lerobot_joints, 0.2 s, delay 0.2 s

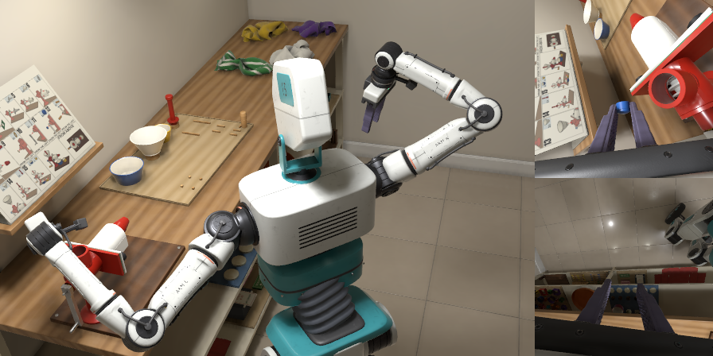R joints 37 129 8 122 138 -93 -1, 269 -345 319, 30 0 -96, -48 86 -15, 48. L joints 114 126 -71 101 -73 83 81, 288 633 254, 79 -3 -61, -60 -25 -76, 24. Torso joints 321. Base. Camera -1106 595 1264, 76 -32 -56, -43 -90 -7
{"right_j1.pos": 36.9, "right_j2.pos": 129.3, "right_j3.pos": 8.2, "right_j4.pos": 121.7, "right_j5.pos": 137.8, "right_j6.pos": -93.2, "right_j7.pos": -1.2, "right_grip.pos": 38, "left_j1.pos": 113.6, "left_j2.pos": 125.9, "left_j3.pos": -71.0, "left_j4.pos": 100.8, "left_j5.pos": -73.5, "left_j6.pos": 83.2, "left_j7.pos": 80.7, "left_grip.pos": 19, "t1.pos": 320.8, "forward.pos": 0.0, "left.pos": 0.0, "turn_left.pos": 0.0}

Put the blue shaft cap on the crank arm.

{"right_j1.pos": 36.9, "right_j2.pos": 129.4, "right_j3.pos": 8.2, "right_j4.pos": 121.7, "right_j5.pos": 137.8, "right_j6.pos": -93.3, "right_j7.pos": -1.2, "right_grip.pos": 38, "left_j1.pos": 108.1, "left_j2.pos": 130.1, "left_j3.pos": -66.4, "left_j4.pos": 89.3, "left_j5.pos": -71.9, "left_j6.pos": 93.5, "left_j7.pos": 83.5, "left_grip.pos": 0, "t1.pos": 320.7, "forward.pos": 0.1, "left.pos": 0.0, "turn_left.pos": 0.0}
